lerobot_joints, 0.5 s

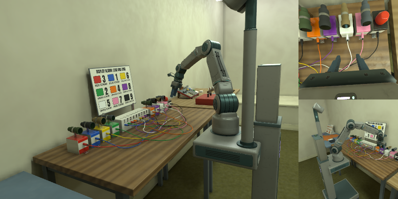R joints 56 30 25 90 0 46 -39, 557 -331 158, 34 1 -94, 4 -100 0, 49. Torso joints 485. Base. Camera -231 1176 440, 55 -81 -18, -83 -55 -5
{"j1.pos": 55.9, "j2.pos": 30.1, "j3.pos": 24.6, "j4.pos": 90.5, "j5.pos": 0.3, "j6.pos": 45.9, "j7.pos": -38.7, "grip.pos": 45, "t1.pos": 485.0, "forward.pos": 0.0, "left.pos": 0.0, "turn_left.pos": 0.0}

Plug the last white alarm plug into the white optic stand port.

{"j1.pos": 61.7, "j2.pos": 23.9, "j3.pos": 26.0, "j4.pos": 95.8, "j5.pos": 3.9, "j6.pos": 47.8, "j7.pos": -43.8, "grip.pos": 45, "t1.pos": 484.9, "forward.pos": 0.2, "left.pos": 0.0, "turn_left.pos": 0.0}
